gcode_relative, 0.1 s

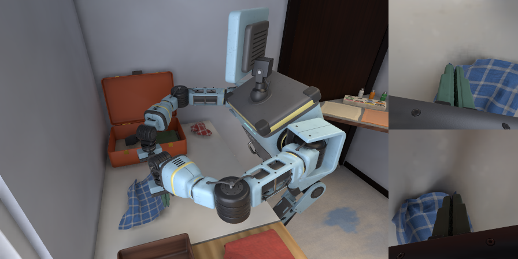R 593 -135 62, 1 0 -100, -98 -19 -1, 2. L 558 98 61, 1 0 -100, 99 12 1, 2. Base. Camera 583 745 773, -20 -84 -50, -97 26 -3

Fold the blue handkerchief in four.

T1 G91 G1 X0.0 Y0.0 Z0.0 A0.0 B0.0 C0.0 S5.3
T2 G91 G1 X0.3 Y0.4 Z0.4 A0.0 B0.0 C0.0 S5.0
